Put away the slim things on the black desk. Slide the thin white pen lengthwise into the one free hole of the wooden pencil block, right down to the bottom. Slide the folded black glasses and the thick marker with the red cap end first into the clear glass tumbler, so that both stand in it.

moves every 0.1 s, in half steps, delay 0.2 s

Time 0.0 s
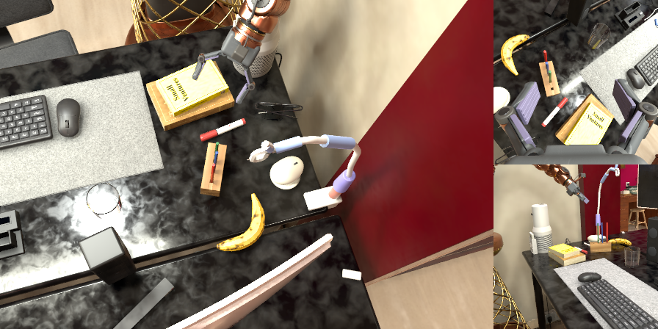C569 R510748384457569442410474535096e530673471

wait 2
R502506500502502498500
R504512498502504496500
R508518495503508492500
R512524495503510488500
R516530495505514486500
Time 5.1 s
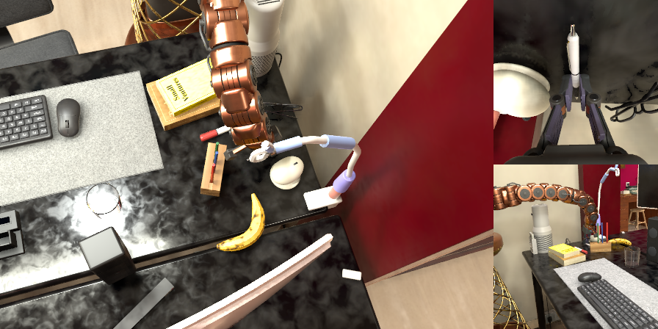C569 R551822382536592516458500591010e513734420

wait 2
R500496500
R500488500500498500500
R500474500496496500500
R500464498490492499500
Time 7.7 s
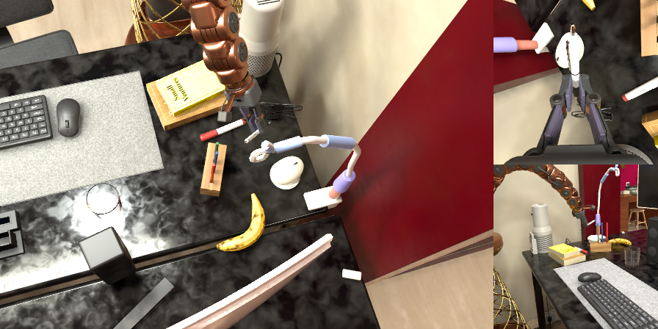C569 R536787382542582460417552521009e493694446

R456492504467482511500
R454496506467482511500
R452500506467482511500
R452504504467482513500
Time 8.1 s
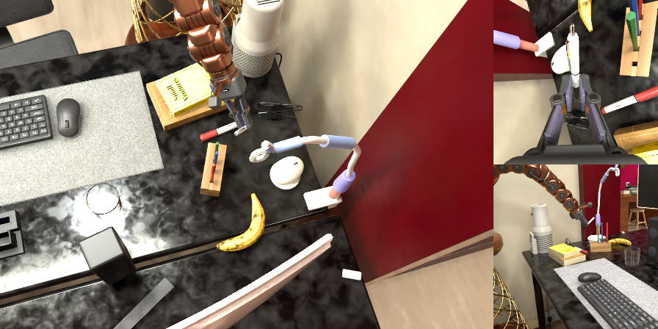C569 R528785383542573447413549498009e478697453

R454508504465484513500
R456512502467484515500e470512501
R460518502467484515500e487508491
R464520499467486515500
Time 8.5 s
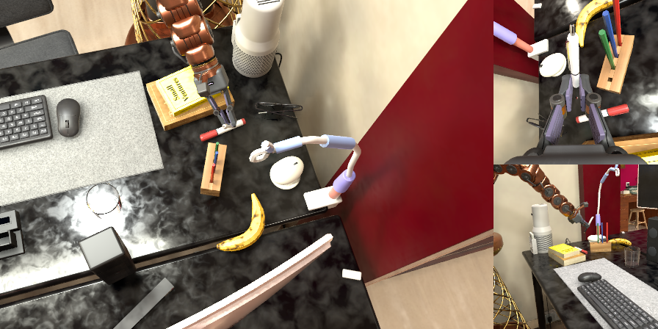C569 R519785384543564436410539479009e467701458

R471522495467488515500
R478520484469490515500
R488524481471492513500e551528463
R496522480473492513500e569528463
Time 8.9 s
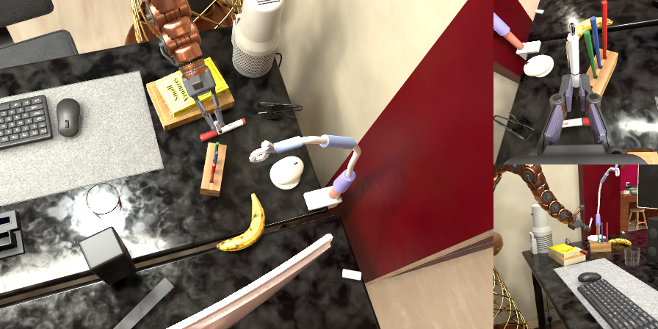C569 R511789383543552426410519461009e466704455

R502522480475494514500e571534469
R504518484481496510500e556534479
R505510487487498507500e539524488
R501502494
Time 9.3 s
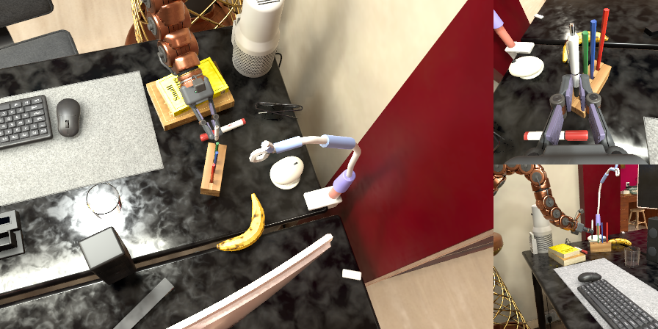C569 R511794379543542420411503454009e477710448

R502500498
hold
hold
R500504498
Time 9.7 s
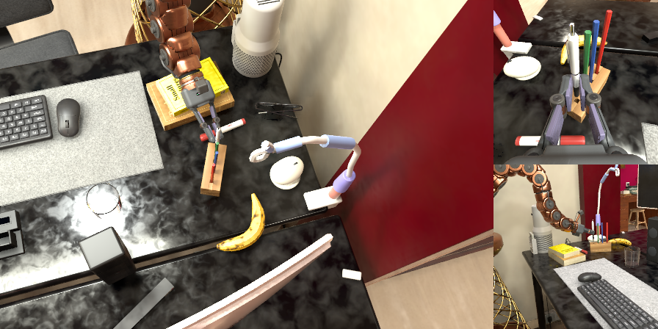C569 R511795378543539419412499453009e482713446

R500510498e514510495
R500516498e519516492
R500518500e519518492
R500522500e516520495
R500522500
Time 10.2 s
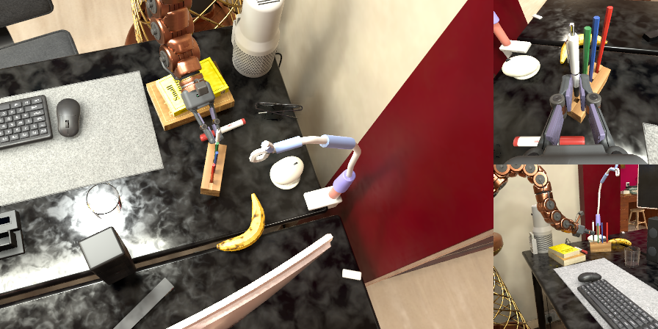C569 R511797378543539419412499453009e485714445

R498522500
R498522500
R500522502
R500518500e532520497
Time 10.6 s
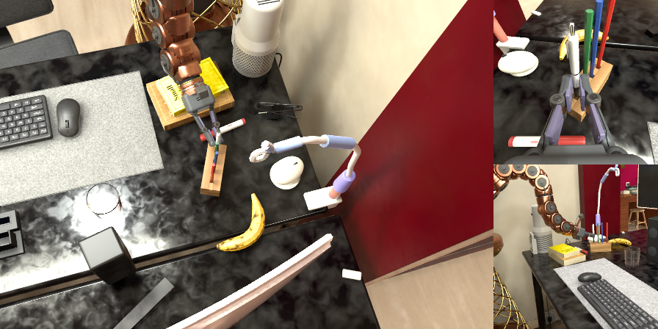C569 R511801377543539419412499453009e486718444

R500514500e536518499
R500516500e526518502
R500516500e518516500
R500518500
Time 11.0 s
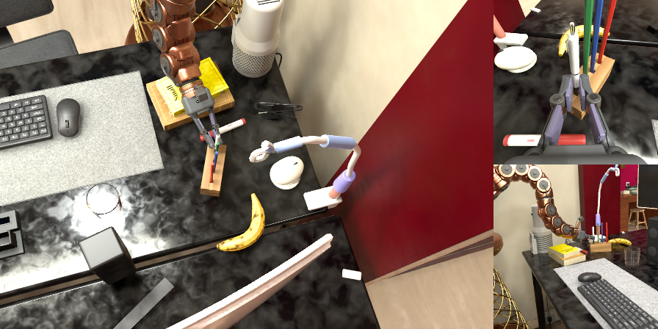C569 R511804378543539418412499453009e490723444

R500520500502500502500
R500524500
R502522500
R502522500
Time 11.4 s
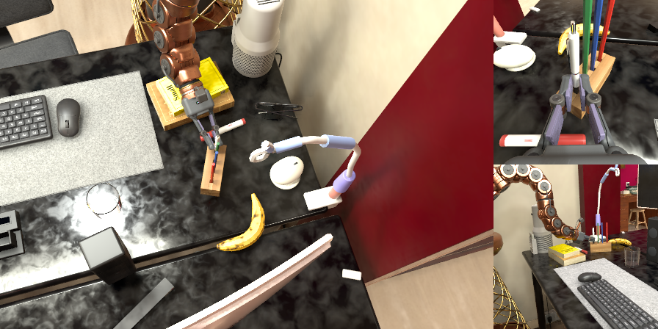C569 R511806378543538418412499453010e492725444

R500520500
R500518500
Re536516515
hold
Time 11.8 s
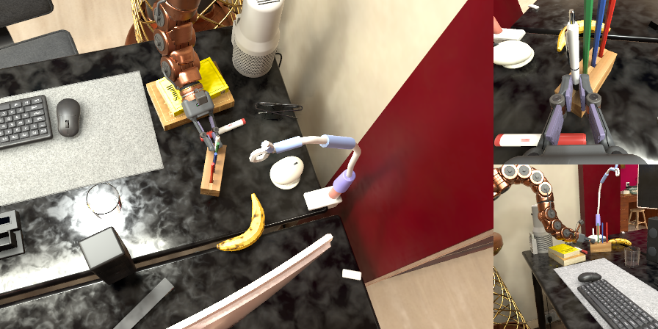C569 R511809378543538418412499453010e492728443

hold
hold
hold
hold
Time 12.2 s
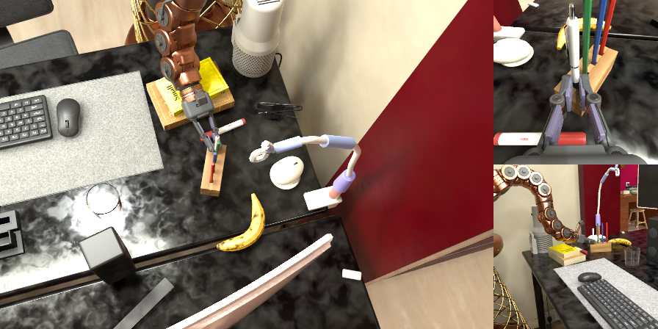C569 R511810378543538418412499453010e497730445

R502506500
R502504500
R502500500502500500510e511500505
R502500500502500500509
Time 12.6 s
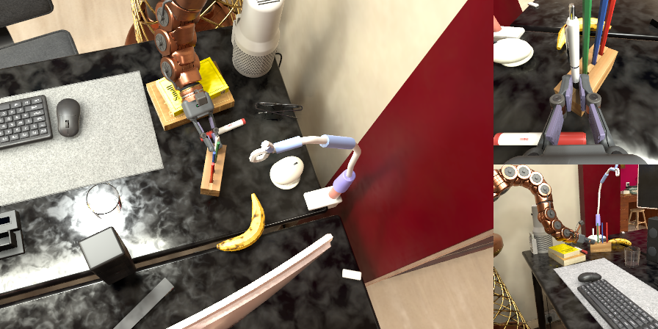C569 R511810378543538418412499453009e497730445

hold
hold
R502498500
R500492502
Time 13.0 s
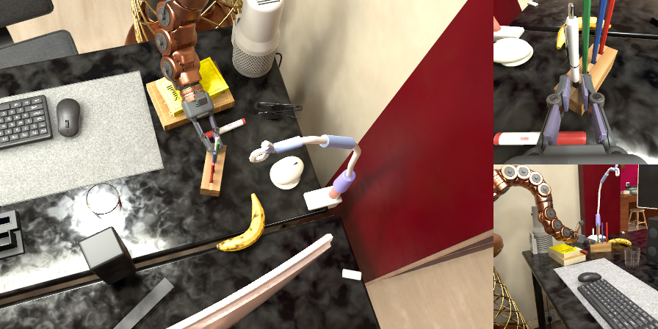C569 R511810378543539418411500454016e498730446

R497482506
R493466511498500498500
R493452513494498497500
R495442509487498495500e519486526
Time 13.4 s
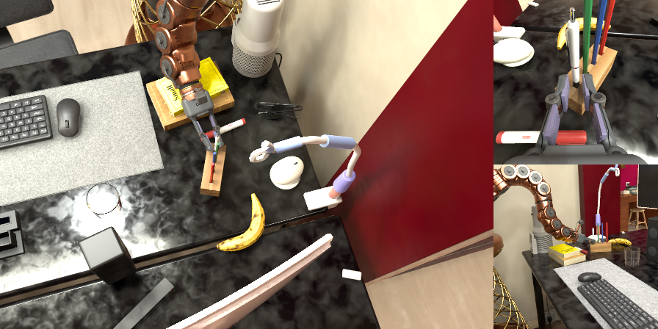C569 R510808378543539418411500453018e498728447

R496436502483498492482
R502428496479496488500
R499426494479496486500
R503434492481496488500
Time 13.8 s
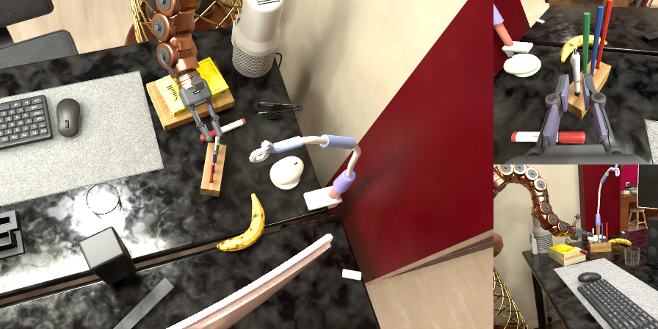C569 R510797381545531416412499452018e501724451

R505452489485498491500
R508476483489500493500
R512494479
R510504481
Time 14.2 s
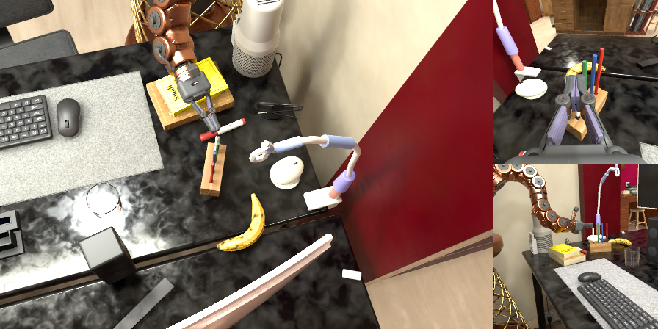C569 R510783379549517414413500451000e500721452

R507504487
R503502494e491500493
Re491496495
R500498500
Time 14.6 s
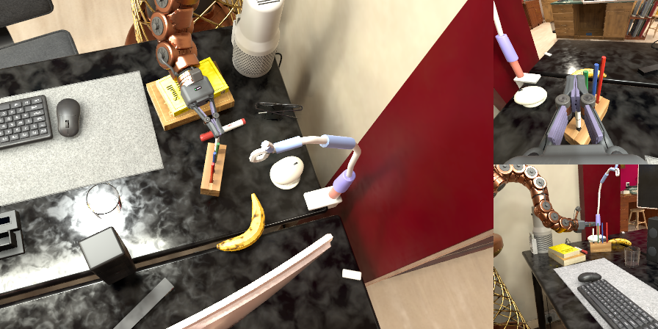C569 R512783375549514414413500451000e500722451

hold
hold
R500502500
R498508498
R498510498
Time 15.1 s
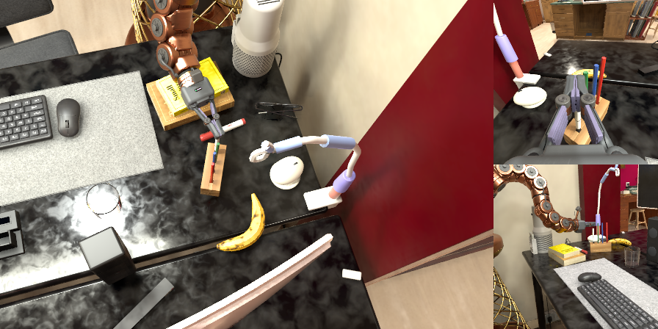C569 R512783375549514414413500451000e499722450

R498512500
R500510502
R500510500
R500514500
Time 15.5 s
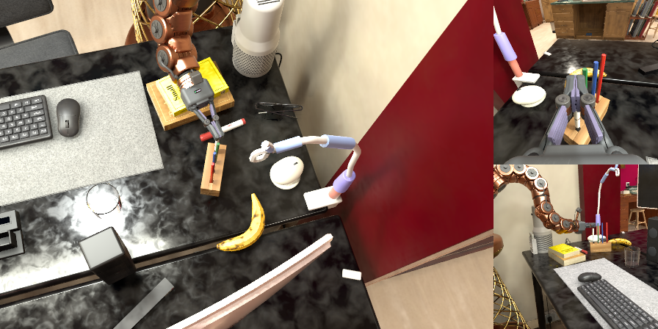C569 R512785375549514414413500451000e498724450

R498518500
R498520502
hold
hold
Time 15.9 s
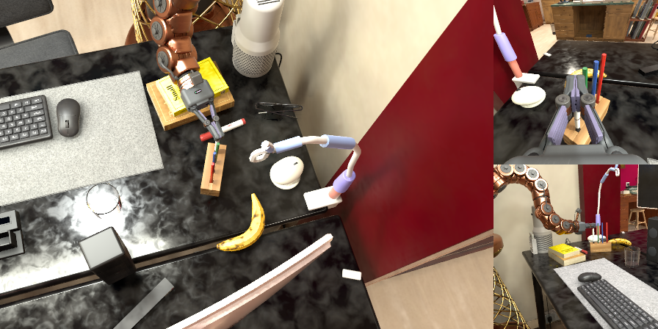C569 R512785374549512414413500451000e498725449

hold
R500520502
R500524502
hold
R498524502
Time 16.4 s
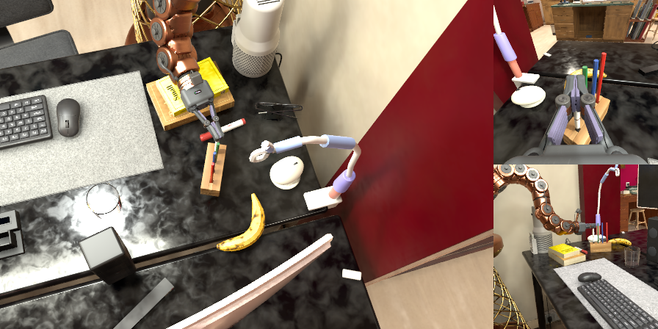C569 R512786374549512414413500451000e498725449

hold
hold
R498518502
R498510502
R498498504508500501500
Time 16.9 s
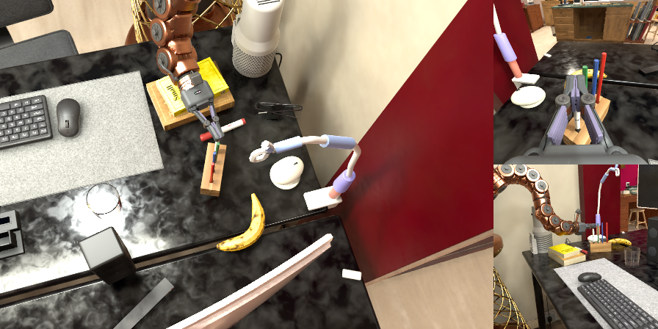C569 R512786374549511414413500451000e498726449

R497484506510500499500
R495472511513500493500
R493470513519500488500
R492478517525502484500
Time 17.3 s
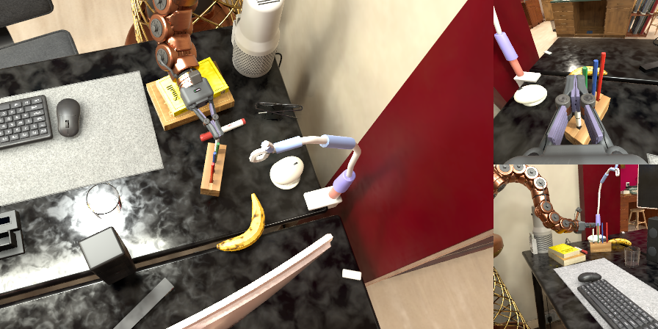C569 R512784375549516414413503451000e499723450

R490484521530502481500
R492484523532502479500
R494488525534504481500
R498494524534506481500
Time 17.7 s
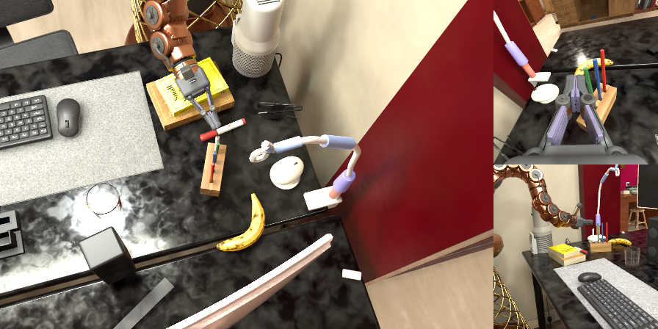C569 R510779379551525418414523454000e496712453

R502492526534506481510e477450512
R506498526534506481508
R512500525534506481512
R516506523535508483500
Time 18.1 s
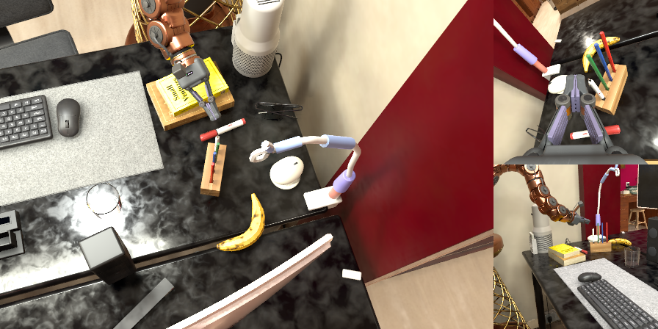C569 R510777385552538423417545466000e492702456

R520504522535508483512
R522508520535510485500
R524508518535510485508
R524508518535510485500
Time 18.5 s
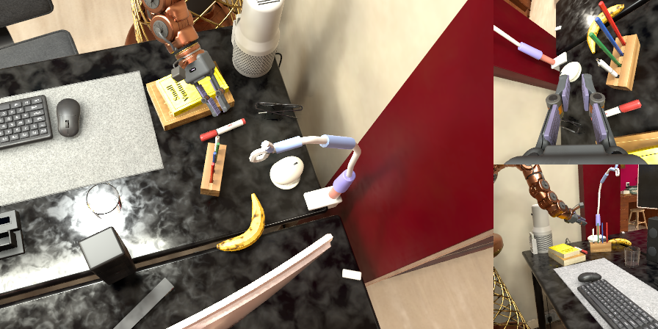C569 R513778389553548430422560482017e489695458

R522510518535512485509
R524510520535514487500
R524510520535514489509
R524508518535514487500
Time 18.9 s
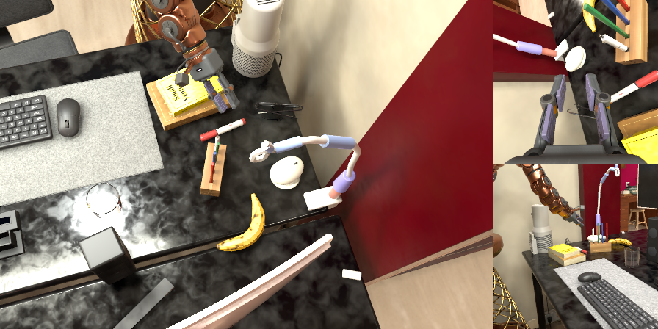C569 R518780393554559440430571507030e487690459

R522510518535514489509
R524508518533516489500
R524508518533516489509
R524510518535516491500
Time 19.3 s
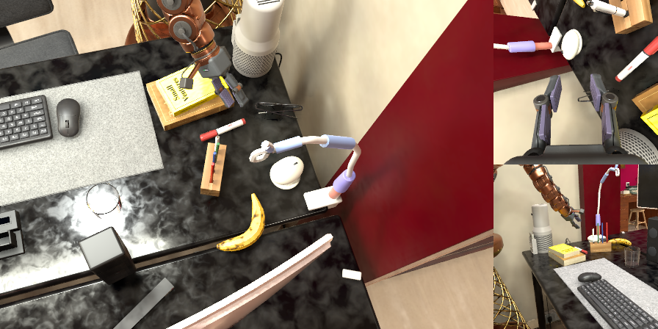C569 R522782397554567450438573529041e487688459

R522512520535518491510
R524510520535518491500
R524510518533518491507
R524512516533518493500
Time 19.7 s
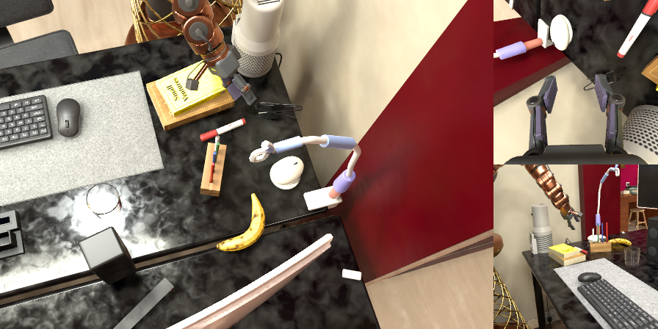C569 R527784401554575461447566554053e495687458

R522514516534520495503
R520516516536520495500
R520518516536520495500
R517520510534520495500
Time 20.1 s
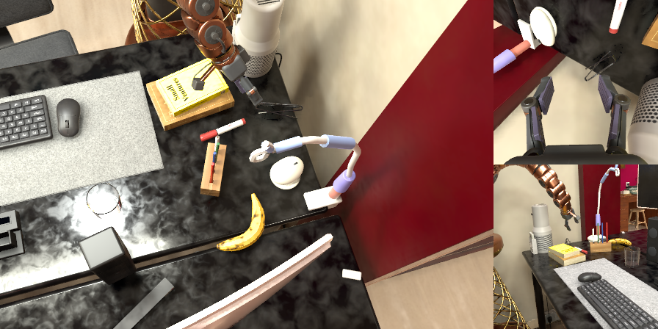C569 R533787405553581474461550577062e503688457

R517522512534520495500
R513526511534520497500
R513526507532520499500
R511526507532520499500
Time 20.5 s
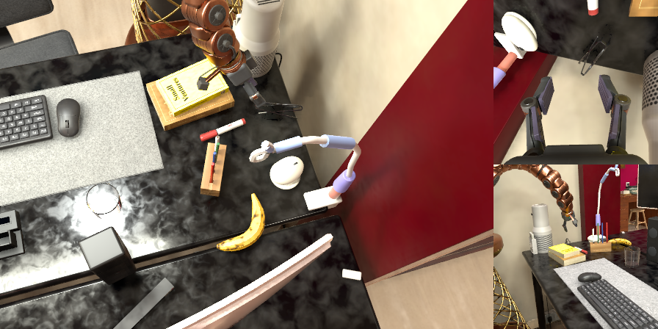C569 R536791408552585488474529592062e508692455

R511526505532522499500
R508528503532522501500
R507530505532520503500
R506524503530518501500
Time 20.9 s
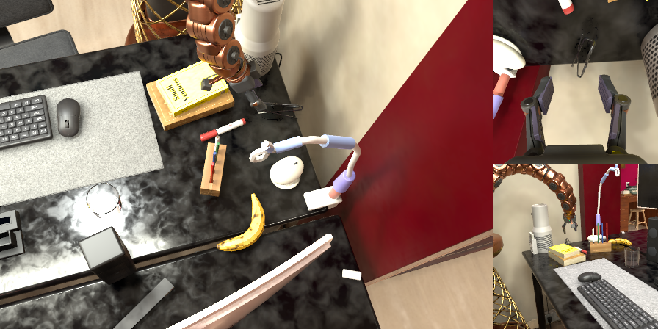C569 R539797409550587500488507599062e509698450

R506520501526516502500
R504516500518512500500
R502510502510508501500
hold
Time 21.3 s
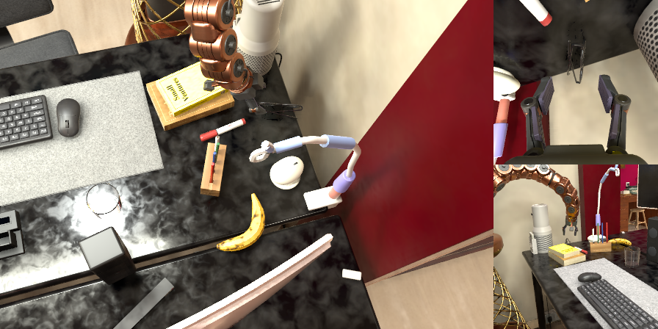C569 R541802409549587512501486599062e506704444

R500500500502502500500
hold
hold
hold
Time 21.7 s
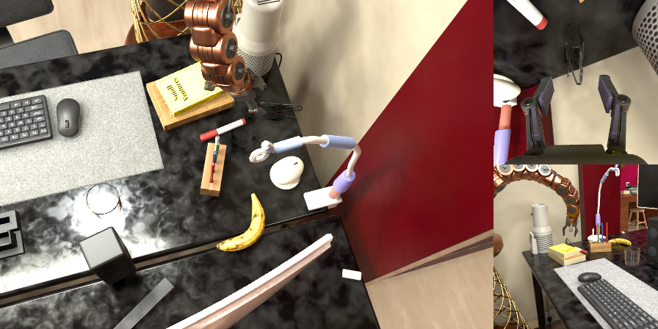C569 R541803410549586514504482598062e506706443

R504508502
R508520503
R514536505
R518548504
R518554504
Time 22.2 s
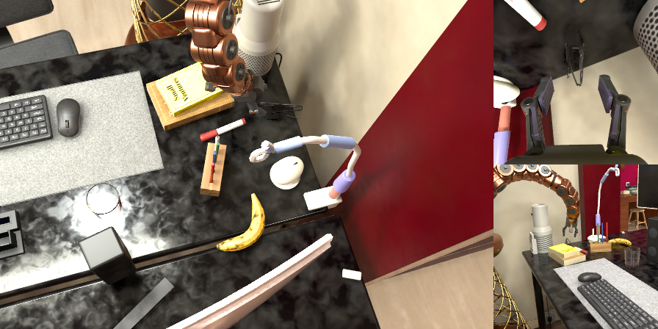C569 R542805410549586514504482598062e506707442

R516552504498502500500
R514542503
R512534503
R506522501
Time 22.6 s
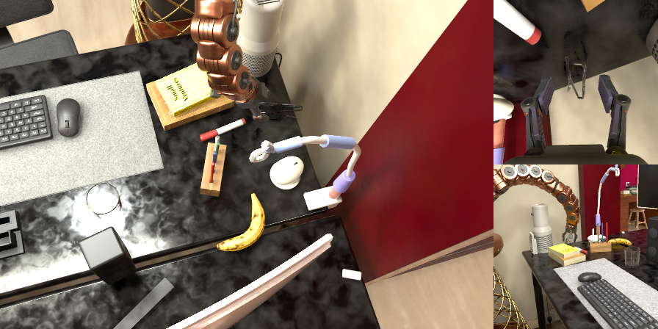C569 R545815411549586514504482598062e508715440

R502512502
R500506500
hold
R500500500500500500460
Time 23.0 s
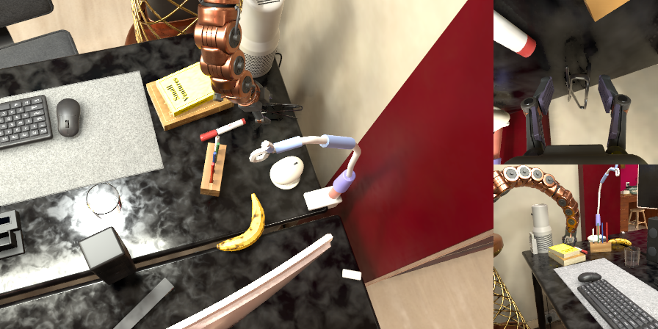C569 R547820411549586513504482598062e509719439

R500498500500500500460
R500500500500500500460
R500500500500500500460
R500500500500500500460
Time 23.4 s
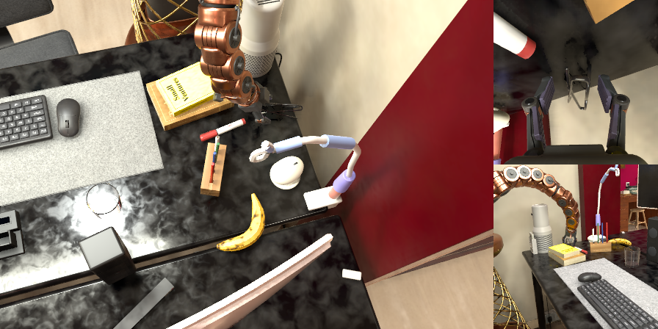C569 R547821411549586513504482598058e509719439

R500500500500500500460
R500500500500500500490
R500500500500500500490
R500500500500500500490
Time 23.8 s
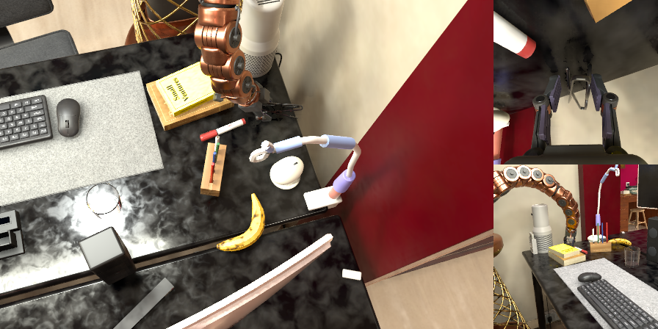C569 R547821411549586513504482598042e509719439

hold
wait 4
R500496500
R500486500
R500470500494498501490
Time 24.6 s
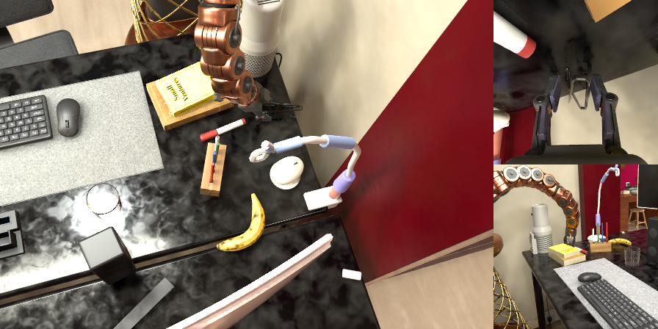C569 R547821411549586513504482598041e509719439

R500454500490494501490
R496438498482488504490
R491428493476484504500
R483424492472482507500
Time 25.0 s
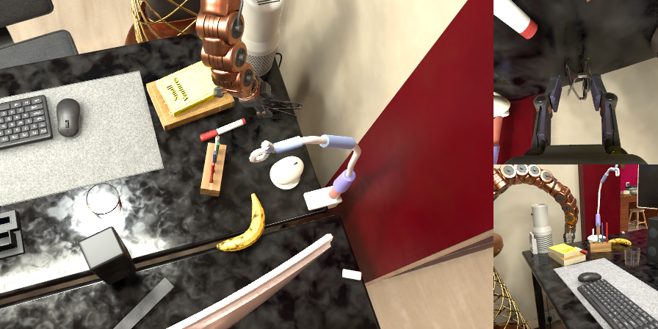C569 R547813411548587510502488599040e511714442

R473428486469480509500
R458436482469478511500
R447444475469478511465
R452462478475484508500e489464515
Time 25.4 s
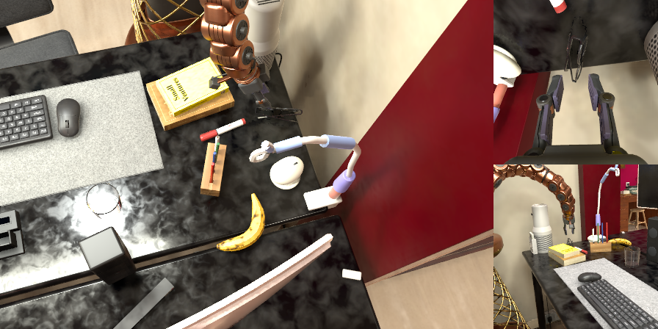C569 R543800410544590499491506599035e516701452

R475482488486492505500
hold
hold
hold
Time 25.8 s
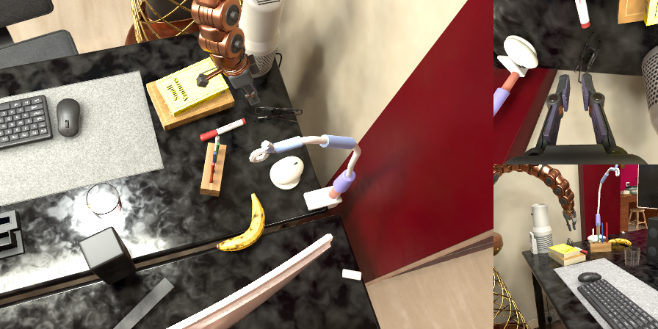C569 R534792405540591488479522595012e514693456

R502504500504502500512
R504508500510504499525
R508516499520508498500
R510520499526512498535
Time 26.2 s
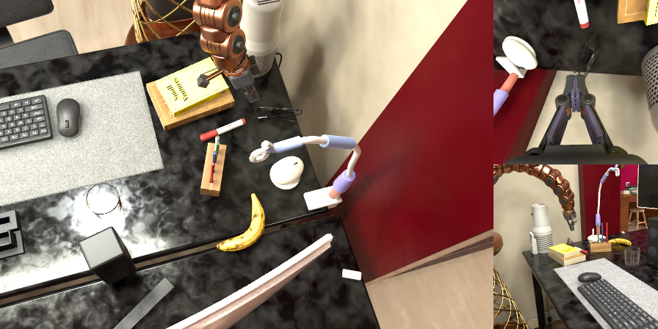C569 R535792406540591489480520596000e515694456

R514522495530514495500
R514526499534514495531
R516526497534514495500
R516524497532516495520
